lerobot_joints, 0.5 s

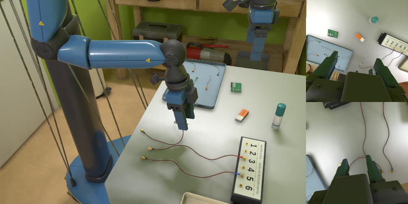R joints -5 -21 110 -6 -79 24, 343 -214 869, 19 -8 -98, -32 -95 2, 45. L joints -32 31 79 0 -110 33, 527 -69 1045, 0 0 -100, 0 -100 0, 94. Torso joints 820. Camera 375 -825 1456, -16 75 -64, 99 16 -6
{"right_j1.pos": -5.4, "right_j2.pos": -20.8, "right_j3.pos": 109.6, "right_j4.pos": -5.9, "right_j5.pos": -78.6, "right_j6.pos": 24.3, "right_grip.pos": 48, "left_j1.pos": -32.5, "left_j2.pos": 31.2, "left_j3.pos": 79.0, "left_j4.pos": 0.0, "left_j5.pos": -110.2, "left_j6.pos": 32.5, "left_grip.pos": 100, "t1.pos": 820.1}

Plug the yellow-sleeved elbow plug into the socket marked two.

{"right_j1.pos": -24.5, "right_j2.pos": -18.0, "right_j3.pos": 98.9, "right_j4.pos": -13.3, "right_j5.pos": -70.6, "right_j6.pos": 52.7, "right_grip.pos": 40, "left_j1.pos": -32.5, "left_j2.pos": 31.2, "left_j3.pos": 79.1, "left_j4.pos": 0.0, "left_j5.pos": -110.2, "left_j6.pos": 32.5, "left_grip.pos": 100, "t1.pos": 820.2}
